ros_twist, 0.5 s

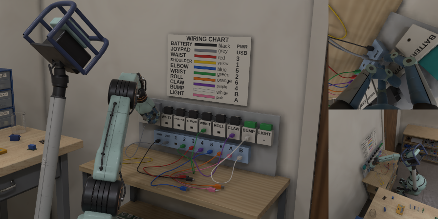R 630 240 168, 54 -2 -84, 84 2 54, 20, tips 0 28 101, 14 2 142, -12 1 142. Base. Camera -941 -800 652, 83 51 -22, 53 -85 1

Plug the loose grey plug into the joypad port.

twist: {linear: {x: 0.002, y: 0.001, z: 0.006}, angular: {x: 0.07, y: 0.18, z: -0.03}}
gripper: {position: 0.005}
thumb: {thumb_x: 0.000, thumb_y: 0.000, thumb_z: 0.000}
index: {index_x: 0.000, index_y: 0.000, index_z: 0.000}
middle: {middle_x: 0.000, middle_y: 0.000, middle_z: 0.000}
cmd_vel: {linear: {x: 0.000, y: 0.000}, angular: {z: 0.000}}
